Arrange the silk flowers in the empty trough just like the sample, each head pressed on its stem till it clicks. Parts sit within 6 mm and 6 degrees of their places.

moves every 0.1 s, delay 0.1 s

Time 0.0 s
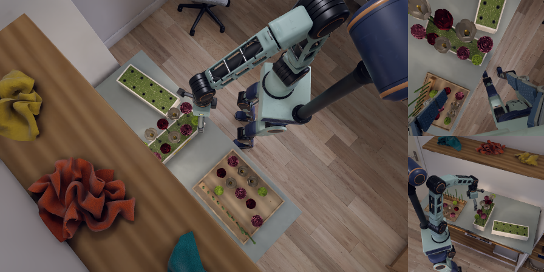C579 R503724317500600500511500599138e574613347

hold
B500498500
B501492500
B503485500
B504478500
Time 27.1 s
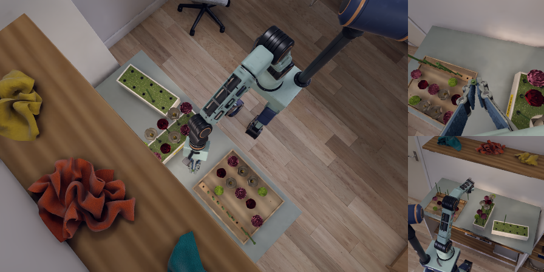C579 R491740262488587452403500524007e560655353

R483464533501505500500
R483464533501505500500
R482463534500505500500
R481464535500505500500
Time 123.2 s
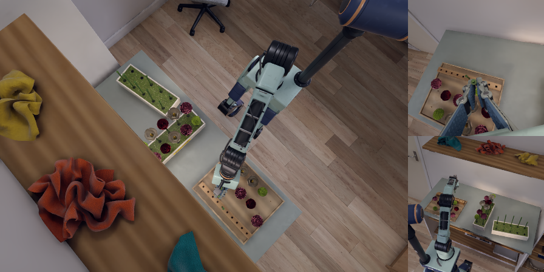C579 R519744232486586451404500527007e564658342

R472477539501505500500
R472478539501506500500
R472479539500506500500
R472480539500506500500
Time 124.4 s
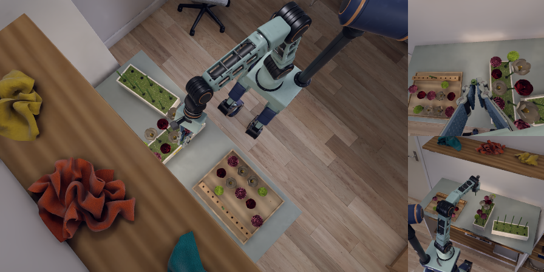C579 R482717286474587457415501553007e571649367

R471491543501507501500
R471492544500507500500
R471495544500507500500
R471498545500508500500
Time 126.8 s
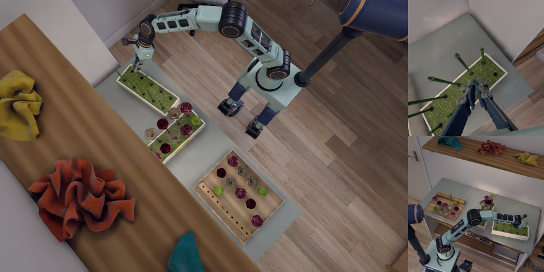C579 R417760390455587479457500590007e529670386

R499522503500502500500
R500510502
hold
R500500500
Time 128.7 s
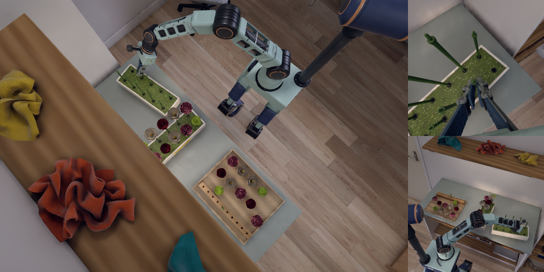C579 R417776392454587480460500592007e524675388

R500520500
R500518500
R500513500
R500508501500500500515
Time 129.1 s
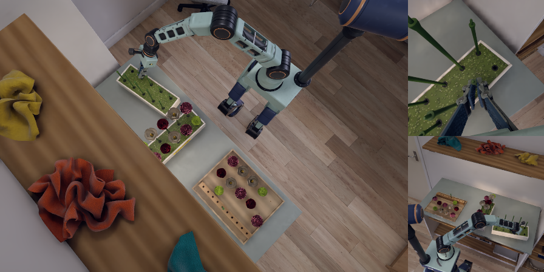C579 R417784392454587480460500592007e522679390

hold
hold
hold
hold
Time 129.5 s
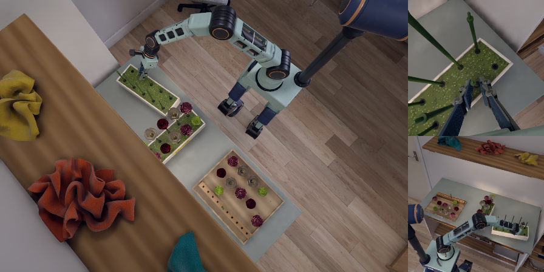C579 R416786392454587480460500592022e521679390

hold
hold
R506494502
R514487505
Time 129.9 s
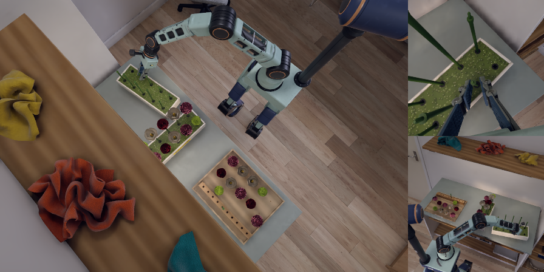C579 R417786392454587480460500592022e521679390

R522478507500497500500
R527474506500493500500
R533470499500488500500
R537467491500485500500
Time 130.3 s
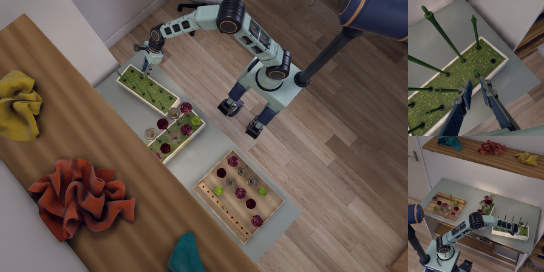C579 R425778395455587478456500590022e529671393

R538466484500483499500
R538468480500483499500
R538469477500483499500
R538469473500483499500
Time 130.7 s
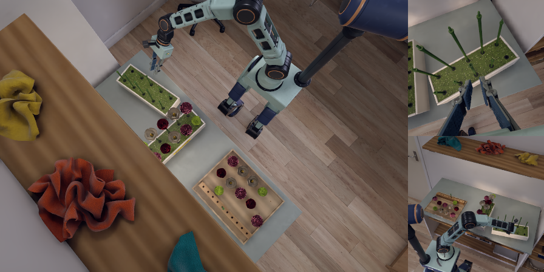C579 R440765390460587470439499579022e543660393

R536472471500484499500
R535474468500484499500
R534476466499484499500
R533479463499484499500
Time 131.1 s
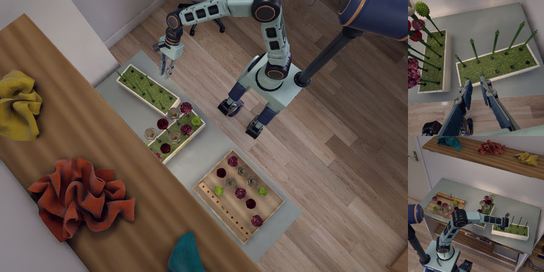C579 R458751376470587461420499560022e557653389

R531482460500484499500
R530485458500485499500
R529488456499486500500
R528492454499487500500
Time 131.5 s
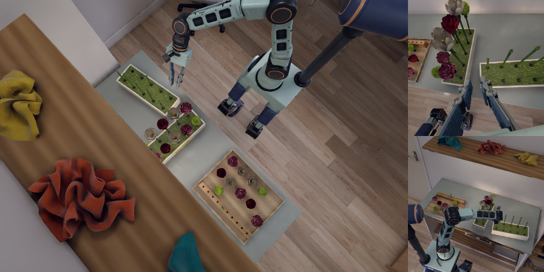C579 R471743359480587455408499540022e566649384

R526496453500488499500
R525499451500489499500
R523502452499491500500
R522504451499492500500
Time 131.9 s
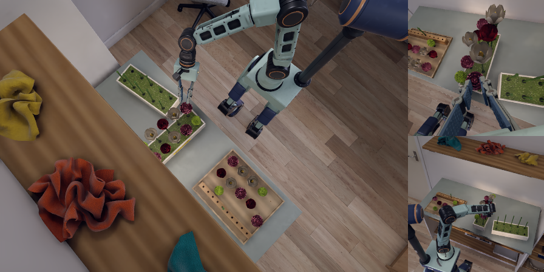C579 R483741338489587452403500522022e572647380

R520507452500493500500
R519509451500495499500
R518511451
R517512451
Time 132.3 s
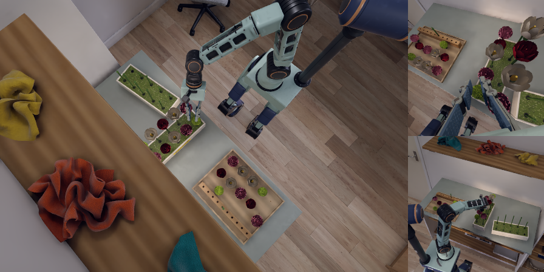C579 R492744317494587451401500512022e572647377

R517514451
R517515452
R516515452e485506491
R516516452
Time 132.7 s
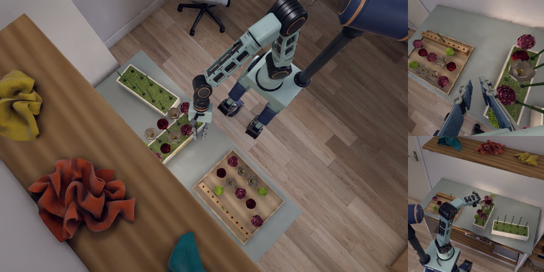C579 R498749298494587451401500512022e568649372

R516517452
R517517452
R517517452
R515517453
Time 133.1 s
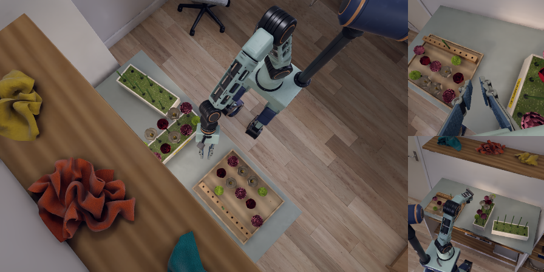C579 R506757274494587451401500512022e560652365

R516518453
R517519454
R518518454
R517518454
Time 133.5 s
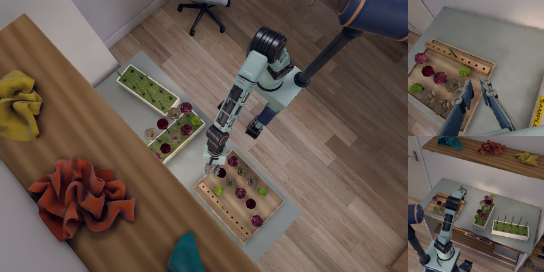C579 R513765253494587451401500512022e555658352

R518518454
R519518454
R519516457
R517514463
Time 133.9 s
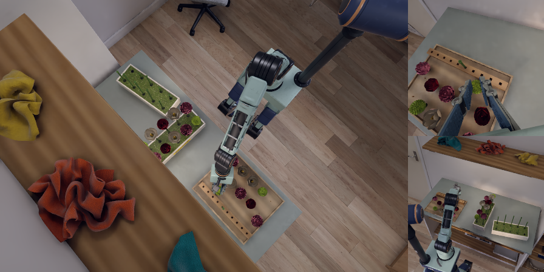C579 R520772235494587451401500512022e554666335

R513511472
R508507482
R503503491
R501501497499500500500
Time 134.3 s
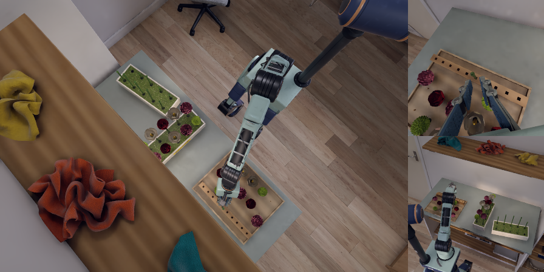C579 R527778220494587451401500512022e557672325

hold
hold
R500506497
R500514493
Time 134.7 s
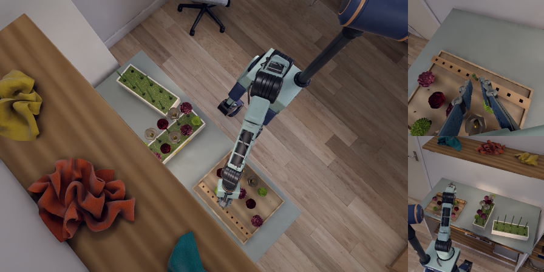C579 R527779219494587451401500512022e557673324

R499519490
R498518490
R499515491
R500512494
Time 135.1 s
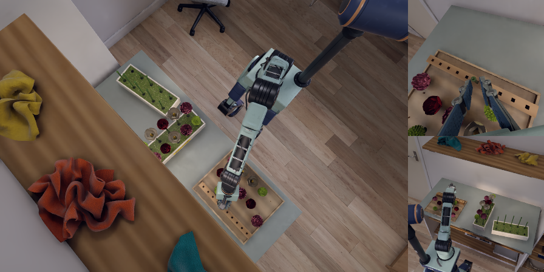C579 R527785215494587451401500512022e555678320

R500506497
hold
hold
R500499500500500500478
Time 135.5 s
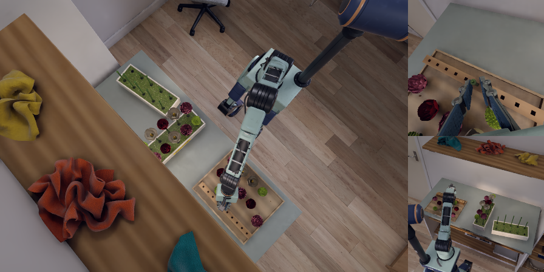C579 R527789214494587451401500512022e555680318

hold
hold
hold
hold
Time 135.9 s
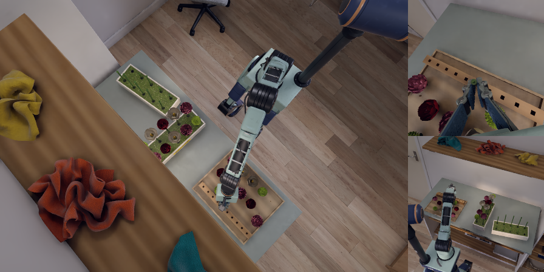C579 R527789214494587451401500512007e555680318

hold
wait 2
R500490500
R500480500
R500472500
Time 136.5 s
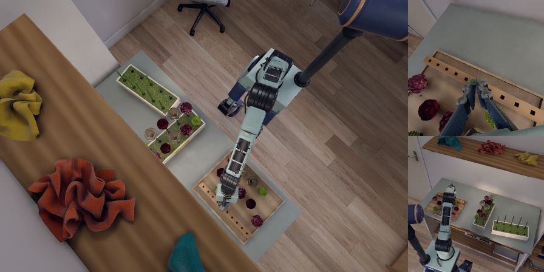C579 R527788214494587451401500512007e555680318

R499471502
R494474510500501500500
R487479520500503500500
R481478530500504500500
